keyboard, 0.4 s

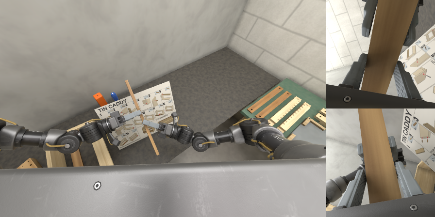R -85 509 239, -93 -33 18, -22 87 44, 50. L -116 484 274, 89 0 45, -22 87 44, 44. Base. Camera 765, 0 85 53, 100 0 0

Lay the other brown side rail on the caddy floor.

R> x15 L> x10
